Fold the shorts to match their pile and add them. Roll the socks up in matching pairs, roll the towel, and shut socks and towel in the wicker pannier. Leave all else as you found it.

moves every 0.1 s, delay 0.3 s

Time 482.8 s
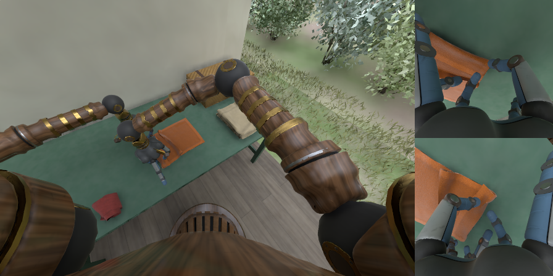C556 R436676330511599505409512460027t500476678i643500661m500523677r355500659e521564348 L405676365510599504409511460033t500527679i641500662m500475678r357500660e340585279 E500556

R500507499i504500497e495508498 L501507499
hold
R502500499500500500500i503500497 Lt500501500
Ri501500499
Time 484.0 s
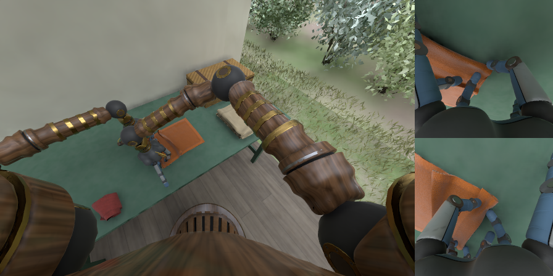C556 R436683330514599506409515460023t500479679i646500657m500522678r354500658e519567347 L405682366512599505409513460025t500522678i645500658m500477679r354500658e340589278 E500556

R503499500502500496500t500504500m500496500 L504502501502500497500t500496500m500506499
R502500500503500495500t500504500m500496500 L504502500502500496500t500496500m500506499
R503500500503500494500t500504500m500495500 L503501500502500495500t500497501m500505500
R503500499502500495500t500505500m500496500 L503501500502500495500t500497501m500504500
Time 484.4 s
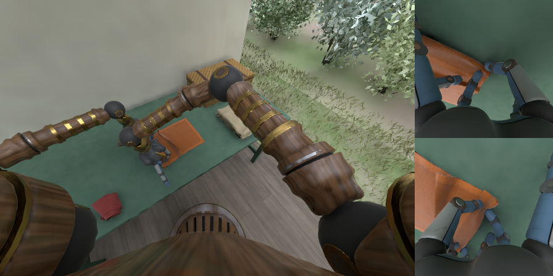C556 R438683331518598508410520461013t500484678i646500657m500517678r354500658e516567346 L406682366515599507410516461014t500516679i645500658m500482679r354500658e340591276 E500556

Rt500505500m500495500 L503501500502500495500t500496501m500505500
R502500500t500506500m500494500 Lt500495500m500506499
Rt500503499m500497499 Lt500499499m500504498
Rt500508496i497500503m500490495r502500502 L503502500500500499500t500494496i498500502m500511494r502500502
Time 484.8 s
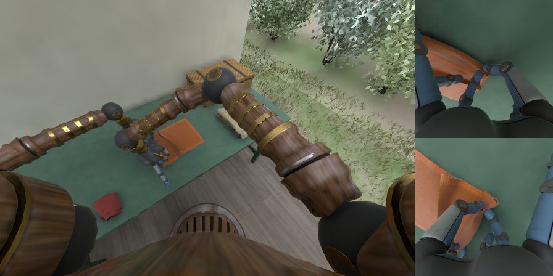C556 R439682332526596511412528461006t500488679i646500657m500513679r354500658e512567344 L408682367521597509411523461005t500511679i645500658m500487679r354500658e340593273 E500556

Rt500513493i493500506m500484491r508500506 Lt500490494i492500506m500516491r508500506
Rt500514493i493500506m500482490 Lt500488494m500518490
Ri492500506r508500506 Li492500506r508500506
R501501499i492500506r508500506 Li492500506r508500506
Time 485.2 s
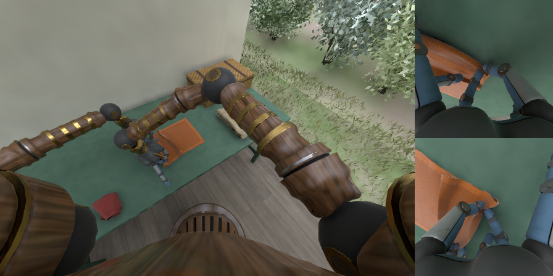C556 R439682332526596511412528461004t500489680i646500657m500513680r354500658e511567344 L408682367524597510412526461003t500510679i645500658m500487680r354500658e340595271 E500556

R497500496i492500506r508500505 L499500496i492500505r508500505
R492499493i492500505r508500505 L496499493i492500505r508500505
R489499490i492500505r508500505e485500492 L493498492i492500505r508500505
R488498489i492500505r508500504e486499492 L492496491i492500505r508500505
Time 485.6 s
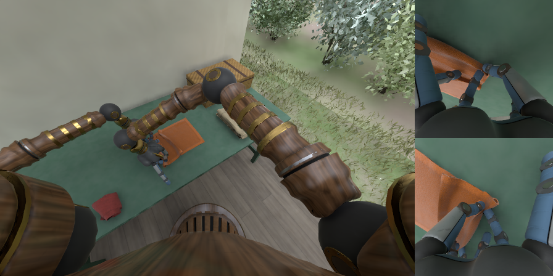C556 R439682332526596512412528461002t500491680i637500665m500512680r364500665e511567344 L408682367524596510412526461002t500509679i635500666m500488680r364500665e340595271 E500556

R488497489500501501500i492500505r508500504 L491496491500500501500i492500505r508500504
R488497488499501502500i492500504r507500504 L491497491500500502500i491500504r508500504
R489497489499500503500 L491496491499500503500i493500503r507500504
R489496489499500503500r504500503 L492496491498500503500i495500502r505500503
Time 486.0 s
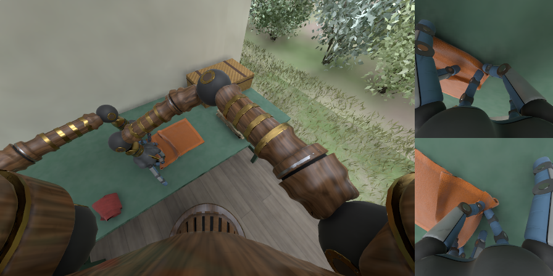C556 R434682328526596512412529462002t500491681i627500671m500513680r374500672e507567341 L405682364525596511412527461002t500509679i625500672m500488680r374500672e339594267 E500556

R493495492498500505500i496500502r504500502 L495495494498500504500
R498494497497500507500 L499493497497500506500r502500501
R505490502496500510500 L505489502496500509500
R510487505495500513500e537493519 L509487505496500512500e506478538
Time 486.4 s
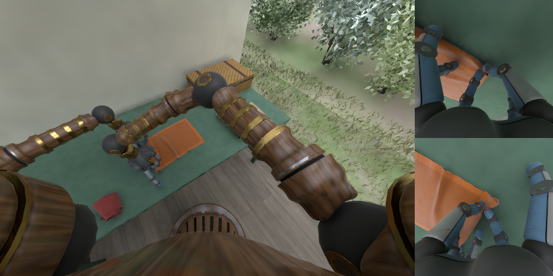C556 R429681323523597510411525462002t500491680i619500676m500513680r381500675e504568339 L401681361521597509411523461002t500509680i617500676m500488680r383500676e337592264 E500556

R512488507495500513500 L511488506495500513500
R512490507494500513500 L511490506494500513500
R512492507494500513500 L511492507495500513500
R513493508495500513500t500512493 L512493508495500513500
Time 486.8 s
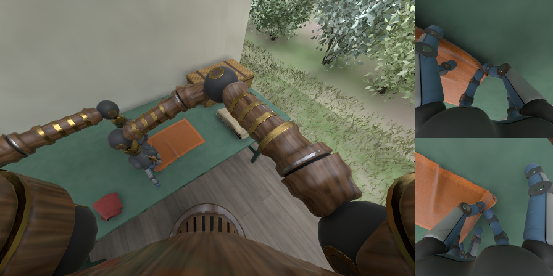C556 R429678323512599505409513461002t500491680i616500677m500513681r384500677e516566346 L401678361512599505409513460002t500509680i616500677m500488680r384500677e338585274 E500556

R514495508495500513500 L514494508494500512500
R515496508494500513500e548509509 L514495508495501512500
R515499509494500512500e544512506 L514498508495501513500
R514500509495500512500 L513499508495500512500
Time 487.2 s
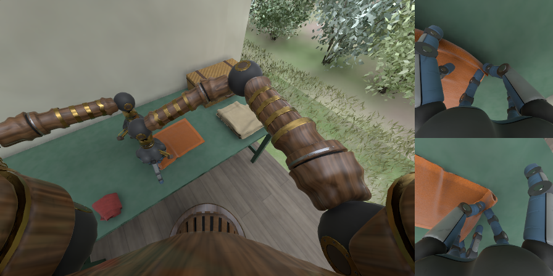C556 R433674326493600497408492460002t500491680i616500677m500513681r384500677e535566352 L405674363492600497409492460002t500510680i616500677m501488680r384500677e344578292 E500556

R514501509496500512500 L513501509495500512500
R514501508496500511500 L513502508496500511500
R514502509495500511500 L513502508496500511500
R513504508495500511500 L512503507496500511500e534502532
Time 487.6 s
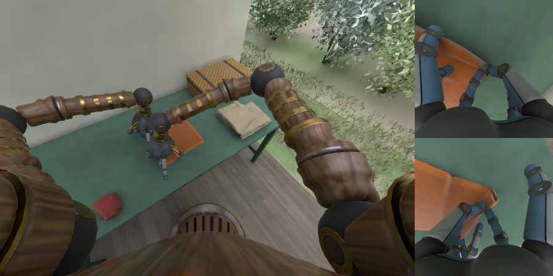C556 R438673331473595488412470462002t500492680i616500677m500513681r384500677e554571355 L410672368473595488413470462002t500510680i616500677m501489680r384500677e354574310 E500556

R512505507496500509500 L512505506496500510500e532502528
R511506506497500507500 L511506506497500507500
R510509506498500506500 L509509506498500506500
R509511505498500505500 L508511505498500505500
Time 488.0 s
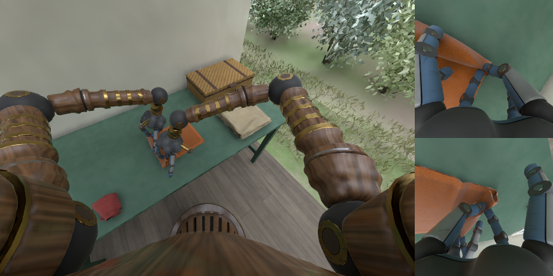C556 R443674335457589482419454465002t500492680i616500677m500514681r384500677e572580354 L414674371457589481419454464002t500510680i616500677m501489679r384500677e367575324 E500556

R506508503499500503500 L506507503499500503500
L503502500
R501499499
R501499498500500500500
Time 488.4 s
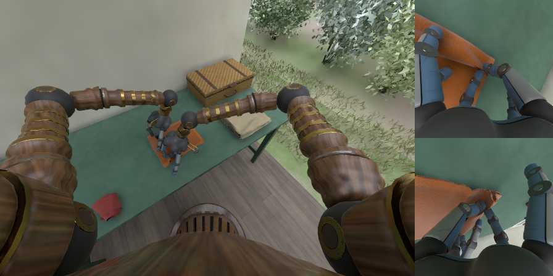C556 R447678338450584478423445467002t500492680i616500677m500514681r384500677e582588352 L418678374449583477424444467002t500511680i616500677m501489679r384500677e377577332 E500556

hold
hold
R504498502 L503498500
R506498504500500501500e505499499 L504497501500501501500
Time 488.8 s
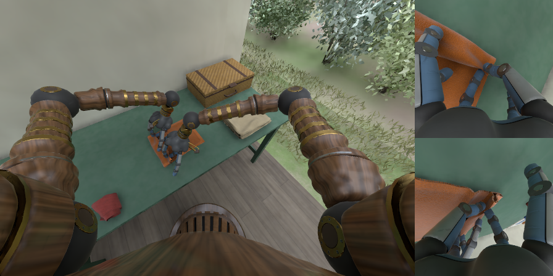C556 R447678338449583478424444467002t500492680i616500677m500514681r384500677e583589351 L418678374449583477424444467002t500511680i616500677m501489679r384500677e378578332 E500556

R507498505 L504497502
R507499504499500501500 L504498502
R507500504499500501500 L504500501500500501500
R506501504499500502500 L504501501500500502500
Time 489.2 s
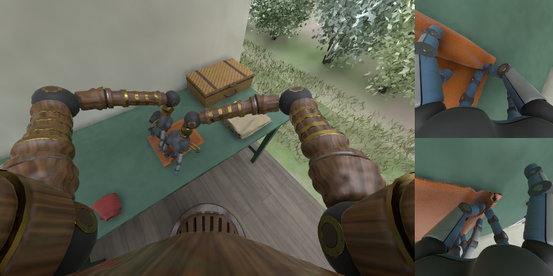C556 R448678339448583478424444467002t500492680i616500677m500514681r384500677e584588351 L419678375448583477424444467002t500511680i616500677m501489679r384500677e379578333 E500556

R504501502
hold
L501499499500500500500
hold
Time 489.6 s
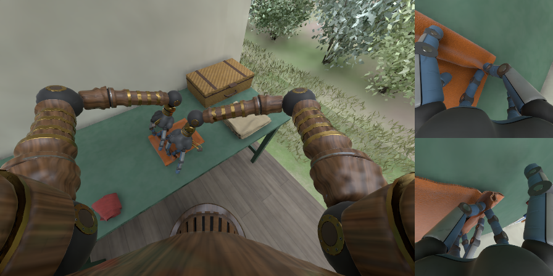C556 R450678341447581477425442468002t500492680i616500677m500514681r384500677e587590350 L420679376447582477425442467002t500511680i616500677m501489679r384500677e381579334 E500556

hold
hold
R499499498503500495500t500509494i503500498m500483490r497500499 L500498499502500495500t500490493i503500499m499513492r497500499
R497498497505500490500t500499497i514500492m500494494r486500493 L499498498504500490500t500499496i513500493m499503496r486500492
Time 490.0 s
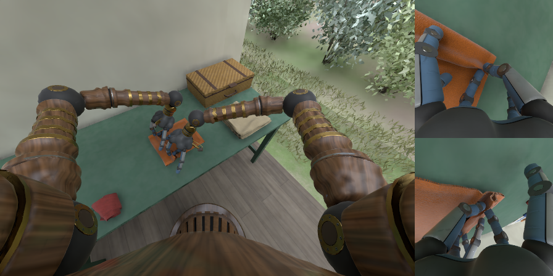C556 R451679341446581476426441468002t500492680i616500677m500514681r384500677e588590350 L420679376447581477425442468002t500511680i616500677m501490679r384500677e381579335 E500556

R497498497505500488500t500485502i517500491m500506497r478500487 L498498498505499487500t500511500i521500488m499491499r483500490
R500499499505500487500t500486500i522500486m500510498r479500487e472475509 L500499499505500487500t500513500i522500486m500487501r479500487
R502499500505500488500t500486500i518500487m500512500r484500489 L502499500505500487500t500512500i519500487m500485502r480500486
R503498500505500488500t500495499i513500490m500508501r490500491 L503498500505500487500t500505499m500492501r487500490
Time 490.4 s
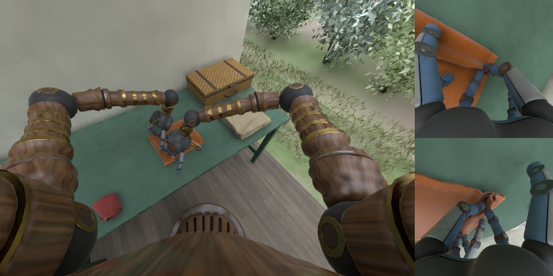C556 R450679341454587480421450465004t500490679i623500673m500514680r376500673e582586352 L420679376455587480420450465003t500512679i623500673m500489678r377500673e376578331 E500556

R503498500506500488500m500503501 L503498499505500488500e479504480
R502498500506500488500r496500496e469478504 L502498499506500488500t500499500i502500498
R502498499505500489500 L502498499505500488500
R502497499504500490500r495500496 L502498500504500490500e486508482
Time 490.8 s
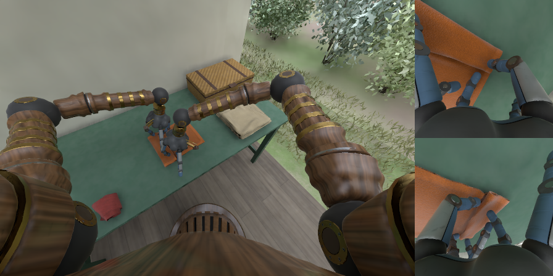C556 R451679342471595487413468462029t500476679i645500659m500524678r358500661e571576355 L421679376472595487413469462029t500525679i645500659m500476679r355500659e366580322 E500556

R503498500502500494500r495500496 L503498501502500494500
R505501500 L505500500501500498500
hold
R502499500
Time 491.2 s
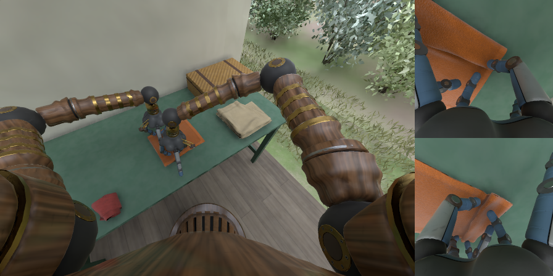C556 R453678342485599494409484461029t500476679i646500658m500524679r357500660e560567356 L423678377487599494409486461028t500524679i646500658m500476679r354500658e358582313 E500556

hold
hold
hold
hold
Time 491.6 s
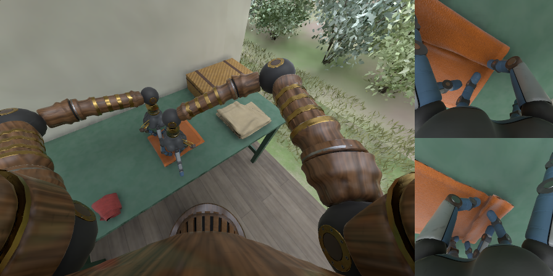C556 R454679342486599494409485461029t500476679i646500658m500524679r355500659e558566356 L424678377488599495409487460028t500524679i646500657m500476679r354500658e358583312 E500556

R499493498502500496500t500496500m500504500 L499493498502500496500t500504500m500496500
R496487496504500491500 L496487497503500493500
R493487494504500490500 L493488495503499492500t500504500
R492491493504499491500 L493492495503500492500
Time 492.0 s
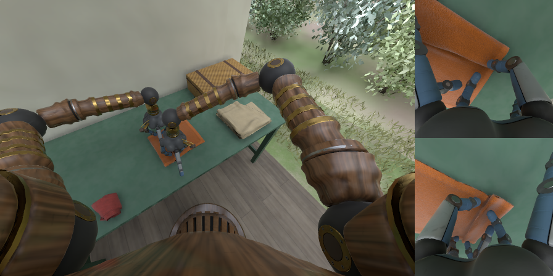C556 R454678343487599494409485461029t500476679i646500658m500524679r355500659e558566356 L424678377489599495409488461028t500524679i646500657m500476679r354500658e358583312 E500556

R492495494503499493500 L493496495503500494500e488502482
R492498493502500496500 L492498495502500496500
R490500491501500497500 L490499493501500497500
R488500489501500497500 L488499492501500497500
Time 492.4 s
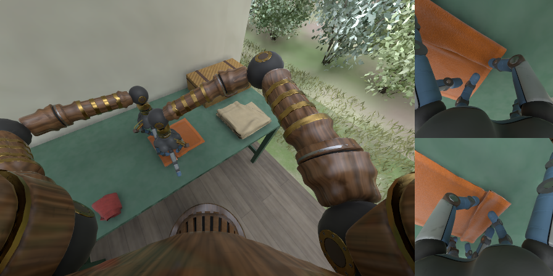C556 R451674341500600500409500459037t500472679i646500658m500528679r355500659e547561355 L421674376500600500408500460036t500528679i646500657m500472679r354500658e351584303 E500556

R486500488501500497500 L486499491502500496500
R485500488501500498500 L486499491502500496500
R487500489502500498500e478501494 L488499492501500497500
R489500491502500498500e479500494 L490500493501500497500
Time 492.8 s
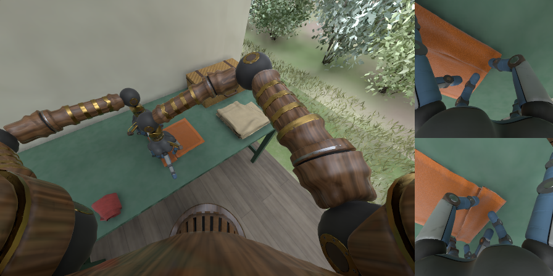C556 R446674337505600502409505460037t500472679i646500658m500528679r355500659e537561353 L416674373505600502408506460036t500528679i646500657m500472679r354500658e346584295 E500556

R492500493501500498500e480502494 L492500494501500497500
R494501494501500498500 L494500495501500497500
R498503496501500498500 L497502497
R500506498 L500505498501500499500
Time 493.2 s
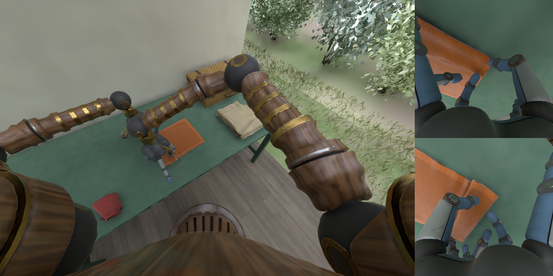C556 R441674334508600504409509460037t500472679i646500658m500528679r355500659e529561351 L412674371510599504409511460036t500528679i646500657m500472679r354500658e343586286 E500556

R501510500 L501510499
R501513500 L501513499
R501514499 L501514499
R501513498 L501513499
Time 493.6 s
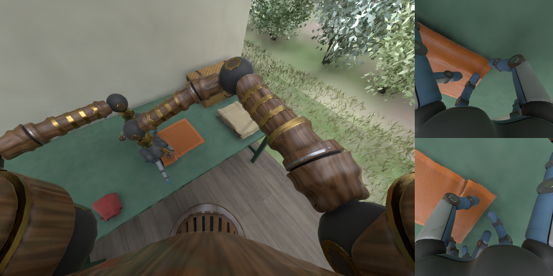C556 R440677332511599505409512460037t500472679i646500658m500528679r355500659e525562349 L410676370513599506409514461036t500528679i646500657m500472679r354500658e341587282 E500556

R501507499 L501507499
R501502499e497501499
Re497499499 Le500498502
hold
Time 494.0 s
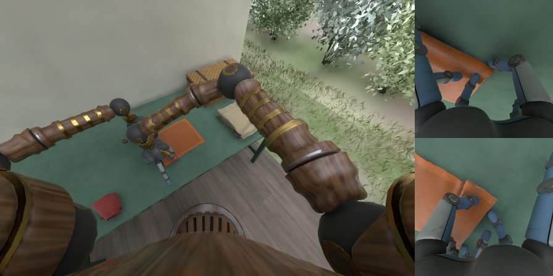C556 R439682332511599505409512460037t500472679i646500658m500528679r355500659e524567349 L410682370513599506409515460036t500528679i646500657m500472679r354500658e342591282 E500556

hold
R502500500t500503500m500498500 L502501499t500498500m500502500
R503500500501500499500t500505500m500496501 L503502500500500499500t500496500m500504500
R503501501501500498500t500505500m500496500 L504502500500499498500
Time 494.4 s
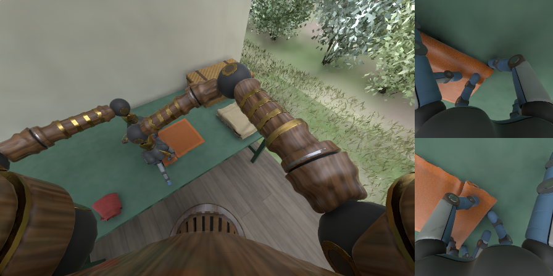C556 R439683332511599505409512460036t500472679i646500658m500527678r355500659e523566349 L410682370513599506409515461036t500528678i646500657m500472679r354500658e342591282 E500556

R503501501501500498500t500505500m500496500 L504502500501499497500t500497501m500504501
R504500500501500498500t500505500m500496500 L503502500501500497500t500497501m500504501
R504500500501500497500t500505500m500496501 L504501500501500497500t500497501m500503501
R503500500501500497500t500505500m500496501 L504502500502500497500t500497501m500505500
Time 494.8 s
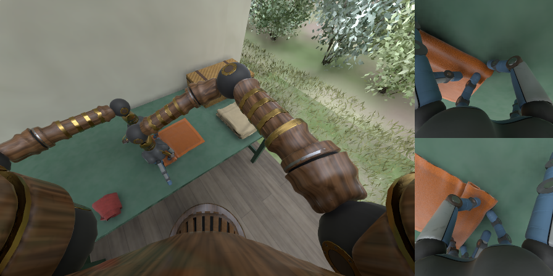C556 R440683333513599506409514460027t500477679i646500658m500523678r355500659e523566349 L411682370515599506410516460028t500523678i646500657m500476678r354500658e342591282 E500556

R503500500502500497500t500505500m500496501 L504502500502500496500t500496500m500504500
R504500501502500496500t500505500m500496501 L504502500502500495500t500497501m500504501
R504501501502500495500t500506500m500495500 L504502500503500494500t500497501m500504501
R503501500503500494500t500506500m500495500 L503502500503500493500t500497501m500503501
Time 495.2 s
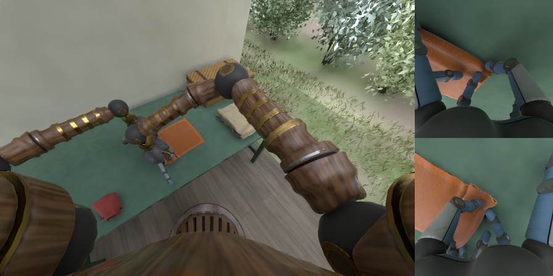C556 R441683333516599507410517460017t500482679i646500658m500518679r355500659e521566348 L412682371519598508411521460018t500518678i646500657m500481678r354500658e342593280 E500556

R503501500503500493500t500506500m500495500 L503502500503500492500t500496500m500505500
R503501500t500507499m500494500 L503502500502500494500t500496501m500505500
Rt500505497m500495497r499500499 Lt500501500m500502499
Rt500510495i497500502m500488494r502500501 Lt500496498i498500502m500508496r501500501
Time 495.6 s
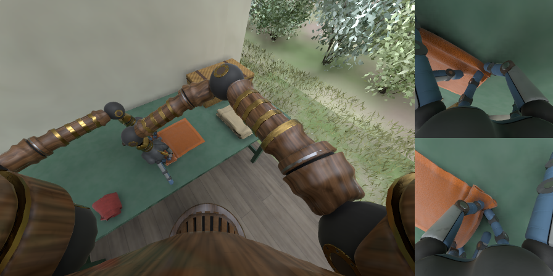C556 R442683334523597511411526461006t500488680i646500658m500513679r355500659e517566346 L413682371528595512413531461008t500513679i646500657m500486679r354500658e341597275 E500556

Rt500514492i493500506m500483490r506500505 Lt500492495i493500506m500515492r506500505
R502501499t500514493i492500506r509500507 Lt500489495i492500506m500518491r507500506
Ri492500506r507500505 Li492500506m500517491r508500506
Ri492500506r505500504 Li492500506r508500506
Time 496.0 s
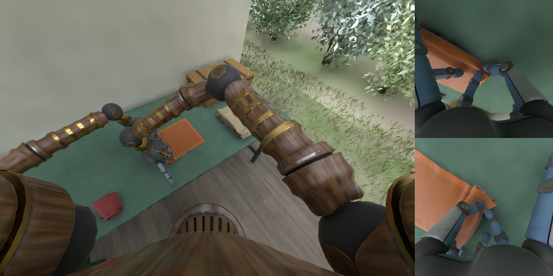C556 R443682334526596511412528462003t500489680i644500659m500512680r358500661e515566345 L413682372532594514414535462005t500511679i645500658m500486680r355500658e341600272 E500556

R500500498i492500505r502500501 L502500498500500501500i492500505r508500506
R496496495499500502500i492500505 L501495498499500504500i492500505r508500505
R495491493498500506500i492500505m500482490r501500500 L502490498498501507500i492500505r508500505
R499487496496500509500i492500505r505500503e520492509 L504487500496501511500i492500505r508500505
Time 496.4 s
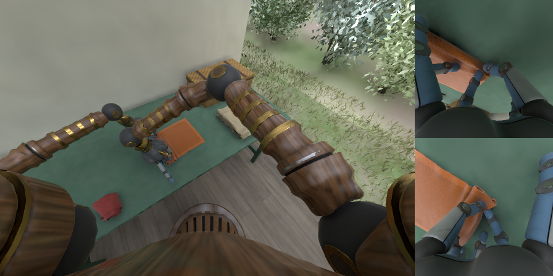C556 R443682334526596511412528462003t500490681i635500666m500512680r370500671e515566345 L413682372532594514414535462004t500510679i636500665m500487680r363500665e341600272 E500556

R505487501495500511500i491500505r507500504 L507486502494500514500i492500505r508500505
R509488505495500512500i492500504r507500504 L509486504494500515500i491500504r509500505e512471546
R511489507495500512500i494500503 L510488506494500514500i492500504r506500503
R511490507495500512500i495500502r503500502 L510490506494500513500i494500503
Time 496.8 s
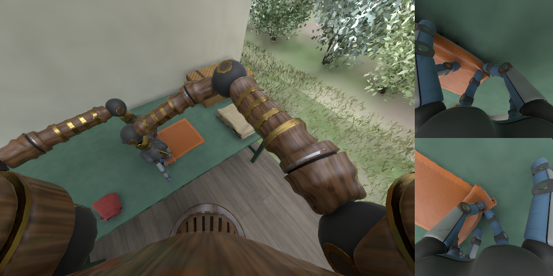C556 R441679332517598507410518461003t500490681i624500673m500513680r373500672e520563347 L414678371520597509411522461004t500511679i625500672m500487680r374500672e342594278 E500556

R512492507495500512500r503500501 L511492506494500513500r503500501
R514493508495500512500 L512492507495500513500r503500501
R515494509495500512500r501500500e545507506 L513494508495500513500r503500501
R515496509494500512500r503500501e547509504 L514495508495500513500
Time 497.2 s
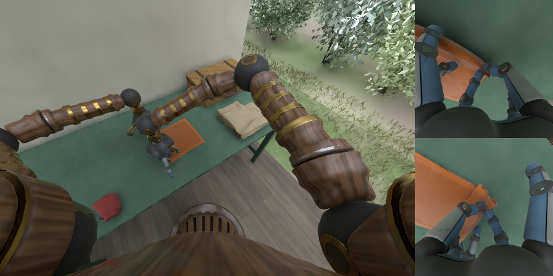C556 R444675335499600500408499460003t500491680i617500677m500513681r379500675e537562353 L417674373500600500408500460004t500511679i616500677m500488680r381500676e347583296 E500556

R515497509494500512500r504500501 L514497508495500513500
R515499509495500512500 L513498508495500512500
R515500510496500511500 L513499508495500512500e535492534
R515501509496500511500 L513501507496500511500
